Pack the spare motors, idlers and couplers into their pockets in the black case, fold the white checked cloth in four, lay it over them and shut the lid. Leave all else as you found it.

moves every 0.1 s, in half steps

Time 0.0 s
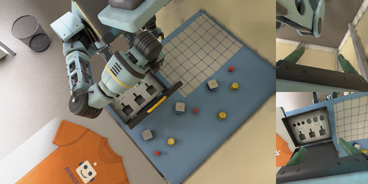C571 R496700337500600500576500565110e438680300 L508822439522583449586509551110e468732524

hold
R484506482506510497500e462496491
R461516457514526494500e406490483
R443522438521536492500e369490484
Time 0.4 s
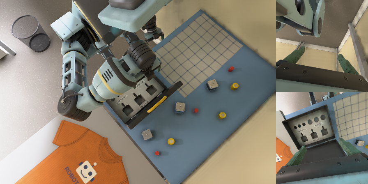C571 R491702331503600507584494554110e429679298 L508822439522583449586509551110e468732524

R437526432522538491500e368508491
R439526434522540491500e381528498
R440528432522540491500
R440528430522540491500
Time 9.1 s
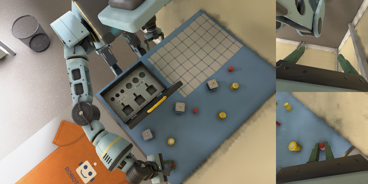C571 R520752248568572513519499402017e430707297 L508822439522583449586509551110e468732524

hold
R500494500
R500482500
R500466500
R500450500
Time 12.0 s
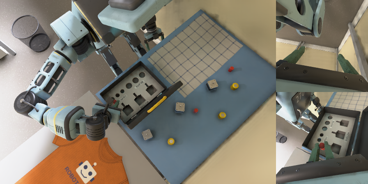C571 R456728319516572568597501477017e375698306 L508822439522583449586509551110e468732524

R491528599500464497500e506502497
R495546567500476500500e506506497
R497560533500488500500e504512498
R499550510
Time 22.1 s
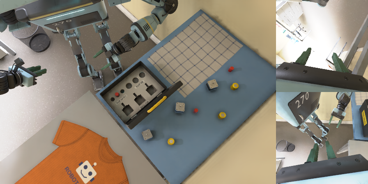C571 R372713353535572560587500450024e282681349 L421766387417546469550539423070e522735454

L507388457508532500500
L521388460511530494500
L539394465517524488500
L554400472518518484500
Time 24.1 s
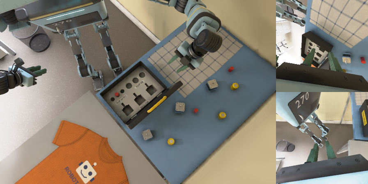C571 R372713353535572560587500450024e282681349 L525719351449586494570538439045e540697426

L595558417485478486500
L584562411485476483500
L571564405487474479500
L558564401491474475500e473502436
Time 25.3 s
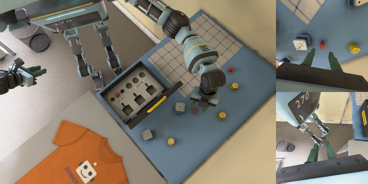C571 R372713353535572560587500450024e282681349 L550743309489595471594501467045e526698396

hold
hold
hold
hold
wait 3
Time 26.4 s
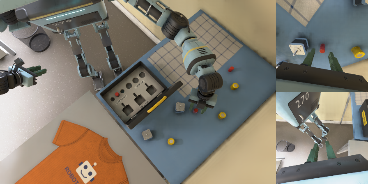C571 R372713353535572560587500450024e282681349 L550750309490595471594500466045e526701396

L500528500
L500518500
hold
hold
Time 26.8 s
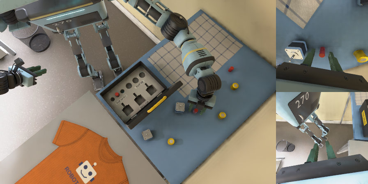C571 R372713353535572560587500450024e282681349 L550753309490595471594500466045e525702396

L501500501500500500460
L501502501500500500460
L500502500500498500460
L500500500
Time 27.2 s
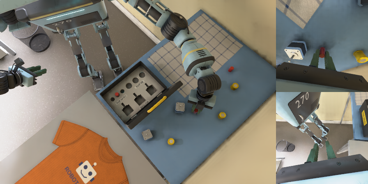C571 R372713353535572560587500450024e282681349 L550753309490595471594500467018e525703396

L500498500500500500500
hold
hold
L500490500
L500474500
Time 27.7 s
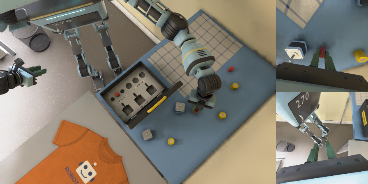C571 R372713353535572560587500450024e282681349 L550753309490595471594500467017e525702396

L500456500
L500448500
L500464500
L499488499
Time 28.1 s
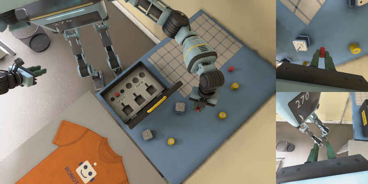C571 R372713353535572560587500450024e282681349 L550744309490595471594500467017e527699396

hold
hold
L484480532501506501500
L466460565503512503500e546504574
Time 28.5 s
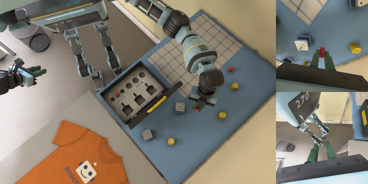C571 R372713353535572560587500450024e282681349 L548741311489595472594500465017e528700399

L460452583504512501500e549496585
L454452586506514503500
L454452583504516504500
L453456582504514504500
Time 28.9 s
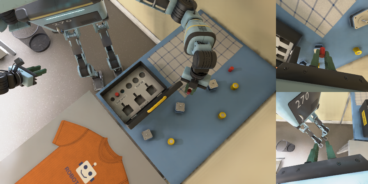C571 R372713353535572560587500450024e282681350 L539731329486596475590502456017e537698417

L447464574506514503500
L439474561506516503500
L430486542503514503500
L420500523500514503500
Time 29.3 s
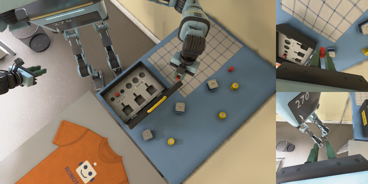C571 R372713353535572560587500450024e282681349 L527725342483596479585504448017e541696427

L410512505499514501500
L402522493497514500500
L399526487497514500500e486522468
L398528486497512500500e482520458
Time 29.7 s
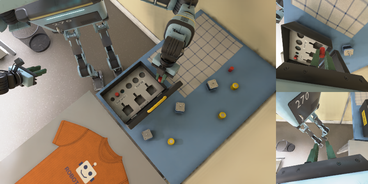C571 R372713353535572560587500450024e282681349 L504729342480596480578503438017e539701423

L399526484497512500500
L399526484497514500500
L399528487497514500500
L399528487497512500500
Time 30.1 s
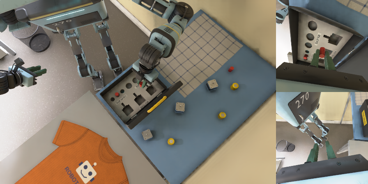C571 R372713353535572560587500450024e282681349 L485734339479596480573502431017e533707412

L401526486497512500500
L403526486497512500500
L429520491497510500500
L463512495
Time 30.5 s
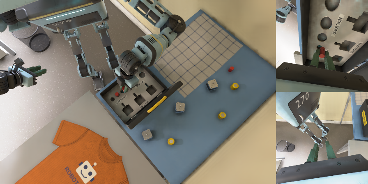C571 R372713353535572560587500450024e282681349 L463740336477595480566500425017e524713401

L487506499500502500500
hold
L500500500
hold
hold
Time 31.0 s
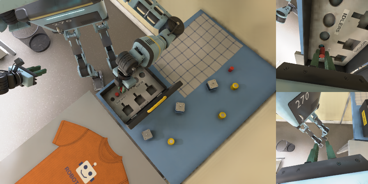C571 R372713353535572560587500450024e282681349 L460741336477595480565500424017e523714400

L497504503
L493508504
L494510503
L499512501
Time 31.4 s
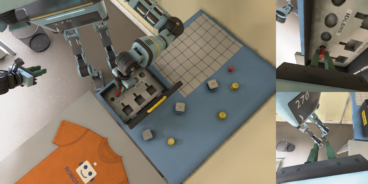C571 R372713353535572560587500450024e282681349 L460743336477595480565500424017e523715400

L501514501
L501514501
L500516500
L500518500
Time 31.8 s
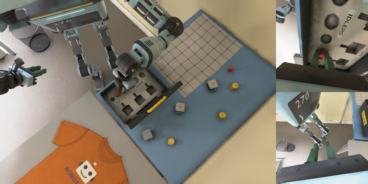C571 R372713353535572560587500450024e282681349 L460746336477595480565500424017e523716402

L500512500
L500506500
hold
hold
L500504500500500500514
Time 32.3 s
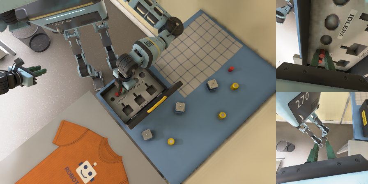C571 R372713353535572560587500450024e282681349 L460747336477595480565500424017e523716402

L500504500500500500507
hold
hold
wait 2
L506476500
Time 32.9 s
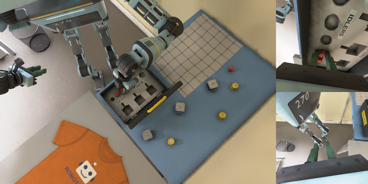C571 R372713353535572560587500450024e282681349 L460747336476595480565500424024e523716402

L517452502500496500500
L551452510497488500500
L584468516497482500500
L604476518499480501500e551466568
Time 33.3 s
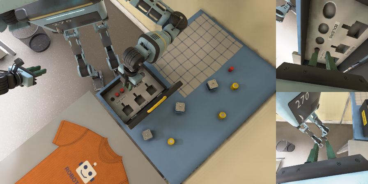C571 R372713353535572560587500450024e282681349 L470738338478595477571499430024e529711407

L607480518499478501500e549462574
L607480518497478500500
L605480520497478500532
L607480518497478500500
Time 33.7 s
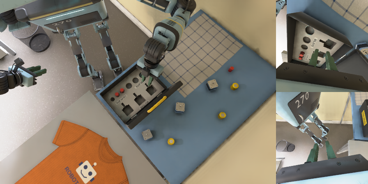C571 R372713353535572560587500450024e282680350 L494734343482594472582499442029e538703424

L607480515497478500500
L605486508494476500500
L602492497493474502500
L597498479492472500500
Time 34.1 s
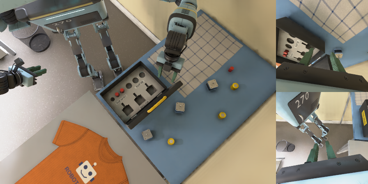C571 R372713353535572560587500450024e282680350 L517731344487593466591498459056e542697437

L595506463489470500500
L592514449486466500500
L589518438483464500500
L587520431482464499500
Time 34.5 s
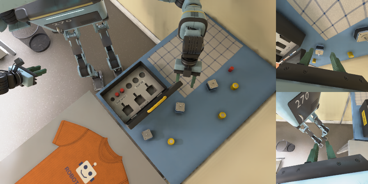C571 R372713353535572560587500450024e282680350 L538733334496589454598495483056e541699435

L589520430482464499500e489522462
L589520432482464499500e487518458
L589520432482464499500
L589520432482464499500
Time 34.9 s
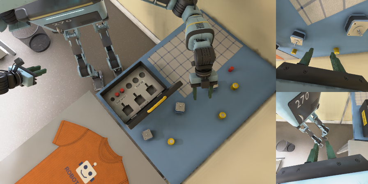C571 R372713353535572560587500450024e282680350 L558738319510582444599495511056e538703425

L587520434482464499500
L589518432482464499500
L583518435482466499500
L558516453487474499500
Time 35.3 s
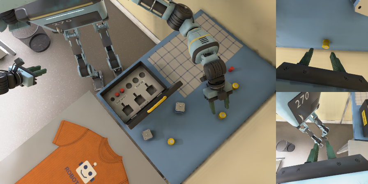C571 R372713353535572560587500450024e282680349 L578742305525574438593499537056e532706409

L530510474493486499500
L511502488496494499500
hold
hold
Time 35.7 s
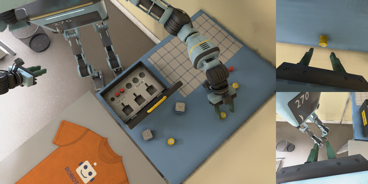C571 R372713353535572560587500450024e282680350 L582743302530572437590500543056e529706404

hold
hold
hold
hold
L498514496
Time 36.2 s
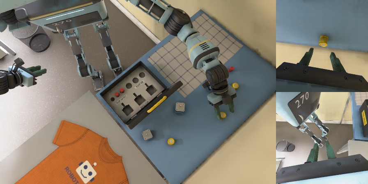C571 R372713353535572560587500450024e282680350 L582743302530572437590500543056e529706404

L498526496
L498532496
L499532499
L500526500
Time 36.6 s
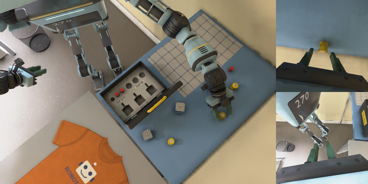C571 R372713353535572560587500450024e282680350 L581750301530572437590500543056e527708403

L500516500
L500508500
hold
hold
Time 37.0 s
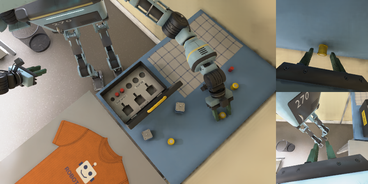C571 R372713353535572560587500450024e282680350 L582752301530572437590500543056e527709402

L500498500500500500460
L500498500500500500460
L500500500500500500460
L500500500500500500461
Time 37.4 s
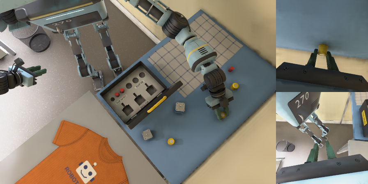C571 R372713353535572560587500450024e282680350 L582752301530572437590500543029e527709402

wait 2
L500498500
L500488500
L500474500
L500458500
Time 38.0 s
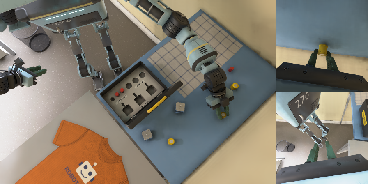C571 R372713353535572560587500450024e282680350 L582749301530572437590500543028e528708403

L500448500
L500464500
hold
hold
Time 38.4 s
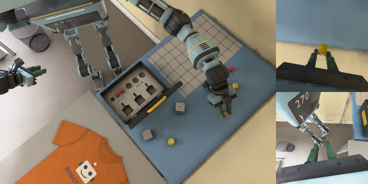C571 R372713353535572560587500450024e282680350 L582742301530572437590500543028e529706404

hold
L468486522501518499500
L435472546501536499500e544504588
L421466560501544501500
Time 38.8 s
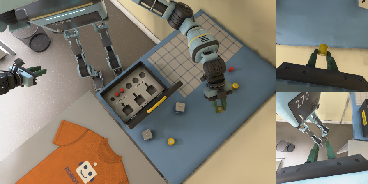C571 R372713353535572560587500450024e282681349 L572738307520572434596499527028e533706413

L414468562501548501500
L413468563503550500500
L413468563503550500500
L411468565503550500500
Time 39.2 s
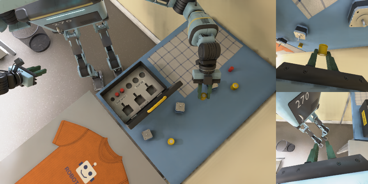C571 R372713353535572560587500450024e282681349 L553731321495573432600498491028e540703432

L413470566503550500500
L413470566501550501500
L411470565501550501500
L408476559503550500500
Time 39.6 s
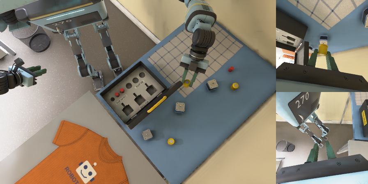C571 R372713353535572560587500450024e282681349 L534725336471574439590498456028e542696444

L407484552503550500500
L402494542501550501500
L398504535500550503500
L395512527500548503500e497518480
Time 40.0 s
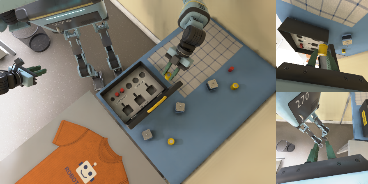C571 R372713353535572560587500450024e282681349 L512724344451574454567499426028e542695446

L393518520500548503500
L393520517500548503500
L392522519500548503500
L394522519500548503500
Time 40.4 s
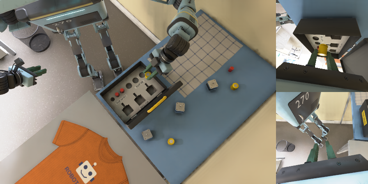C571 R372713353535572560587500450024e282681349 L488729349436573475536500407028e540704437

L401524517500546503500
L432540513499530501500
L469556507499514501500
L492548503
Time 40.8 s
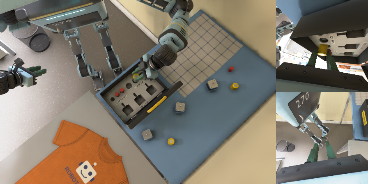C571 R372713353535572560587500450024e282681349 L476738351431572488517500401028e536713430

L499528501
L500512500501500499500
hold
hold
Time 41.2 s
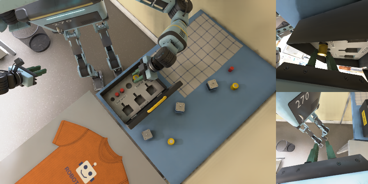C571 R372713353535572560587500450024e282681349 L476741351432572488517500401028e535714430

hold
L494502500
L490506499
L493510499
L497510500
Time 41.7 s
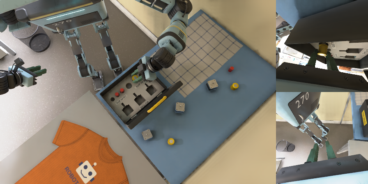C571 R372713353535572560587500450024e282681349 L474742351432572489517500401028e535715430

L500512500
L500514500
L500514500
L500512500
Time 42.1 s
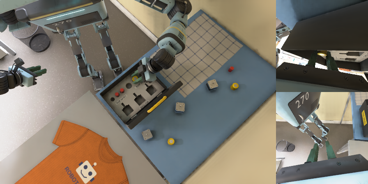C571 R372713353535572560587500450024e282681349 L474745351432572488517500401028e534716430

L500510500
L500508500e503494503
Le503494503
hold
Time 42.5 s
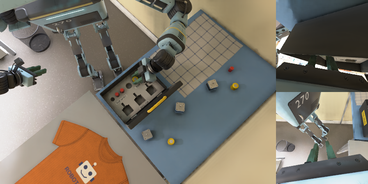C571 R372713353535572560587500450024e282680350 L474746351431572488517500401028e535715430

hold
hold
L501498501
L501492501
L500482500
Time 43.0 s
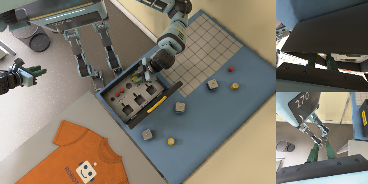C571 R372713353535572560587500450024e282681349 L474745351432572488517500401028e535715430

L499474499
L500476500
L500484500
hold
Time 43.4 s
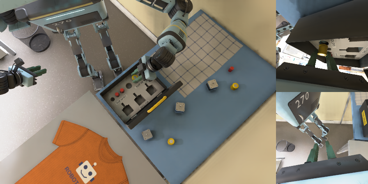C571 R372713353535572560587500450024e282681349 L474740351432572488517500401028e535714429

hold
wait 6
L501502501
L501506501
L501508501
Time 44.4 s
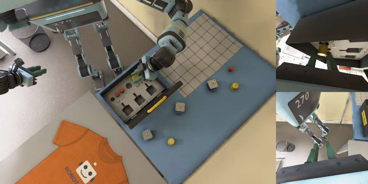C571 R372713353535572560587500450024e282681349 L474741351432572488517500401028e535714430

L500510500
L501512499
L500512500
L500512500
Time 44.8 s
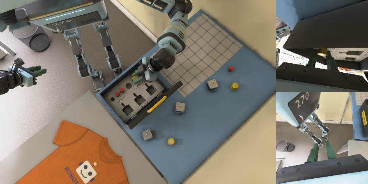C571 R372713353535572560587500450024e282681349 L475744351432572488517500401028e535715430

L500514500
L500512500
L500506500
L500502500
